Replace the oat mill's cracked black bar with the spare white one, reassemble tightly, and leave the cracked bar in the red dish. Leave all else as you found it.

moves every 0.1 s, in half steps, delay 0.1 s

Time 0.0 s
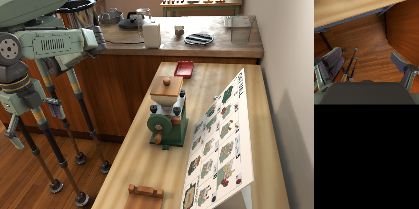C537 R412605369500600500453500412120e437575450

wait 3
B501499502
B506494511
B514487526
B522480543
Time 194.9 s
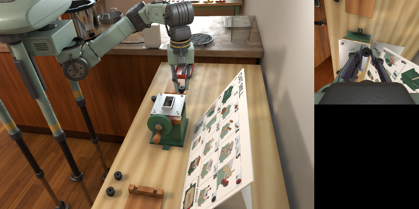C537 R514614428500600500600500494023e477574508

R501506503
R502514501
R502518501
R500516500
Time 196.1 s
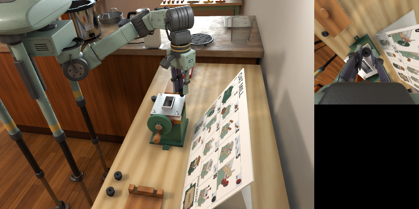C537 R514617428500600500550500413023e481583508

R499502502500618500500
R501502503500616500500e502504501
R501502503500618500500e499498502
R501502503500618500500e503508499
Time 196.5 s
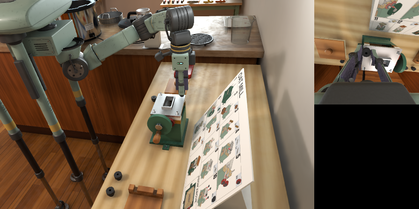C537 R514617428500600500465500406023e482585508

R501502503500616500500e499498502
R501502503500616500500e499498502
R502502501500618500500e499498502
R504502502500618500500e499496502
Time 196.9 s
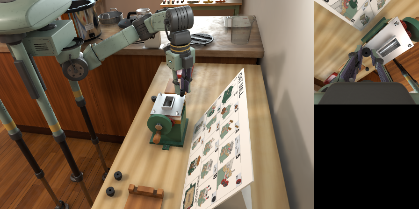C537 R513617428500600500410500456023e482586508

R504502502500616500500
R504502502500616500500e499502502
R504502502500618500500e496492503
R502502501500616500500
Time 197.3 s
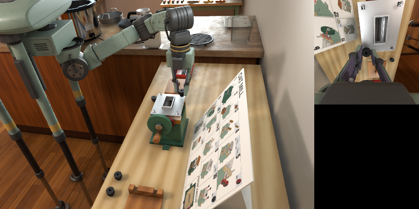C537 R513617429500600500408500540023e483586508

R502502501500618500500e499500502
R503502499500616500500e495494504
R503502499500618500500e502508501
R503502499500616500500e499498502
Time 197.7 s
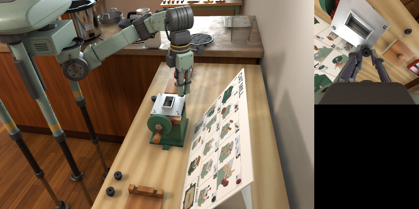C537 R513617429500600500472500596023e482585508

R503502499500616500500e497494501
R503502499500614500500
R501500498500618500500e508524498
R500500500500610500510e499498502
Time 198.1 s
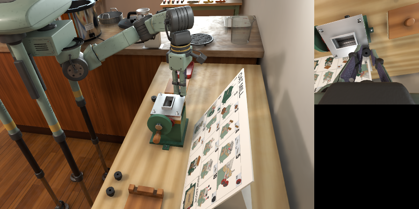C537 R514617429500600500555500584023e483587508

R500500500500570500508e493484505
R500500500
hold
hold
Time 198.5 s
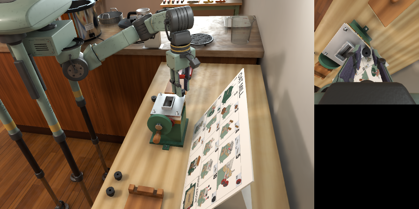C537 R514617429500600500584500554031e483586508

hold
R500500500500452500500e495488504
R500500500500404500500
R500500500500386500500e488474505
R500500500500382500500
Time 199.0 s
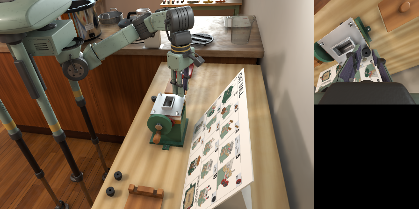C537 R514617429500600500552500586031e481582509

R500498500500384500500e485470506
R500500500500384500500
R500498500500384500500
R500500500500382500500
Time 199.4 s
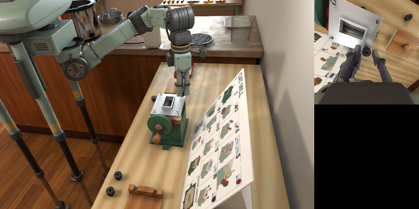C537 R514617429500600500479500598031e479578509

R500500500500384500500e495492502
R500500500500384500500e502506501
R500500500500384500500
R500500500500386500500e502504501
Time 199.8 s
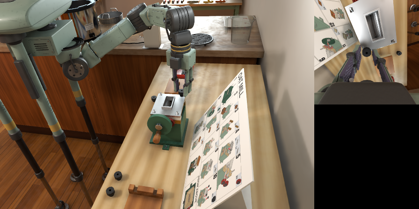C537 R514617429500600500411500546031e478576509

R500500500500384500500
R500500500500382500500e503504499
R500500500500382500500
R500500500500386500500e503504499
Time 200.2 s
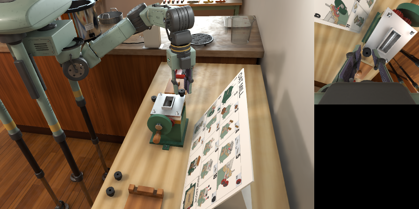C537 R514617429500600500408500461031e478577509

R500500500500384500500
R500500500500384500500e500500500
R500498500500384500500
R500500500500382500500e498496499
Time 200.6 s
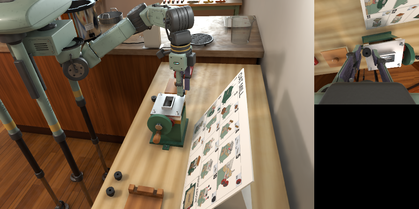C537 R514617429500600500480500402031e478576509

R500500500500384500500e503506499
R500500500500386500500
R500500500500382500500e502504501
R500500500500384500500
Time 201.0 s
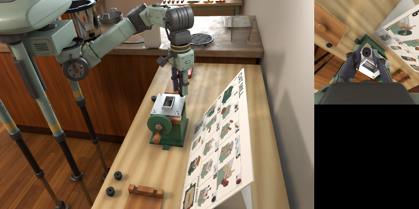C537 R514617429500600500553500415031e478576509

R500500500500384500500e500500500
R502500501500392500483
R500500500500430500500
R500500500500476500500
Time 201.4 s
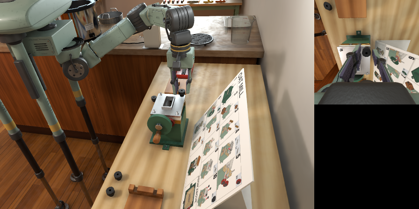C537 R514617429500600500599500483031e478576509

hold
R500500500500500500500
hold
hold
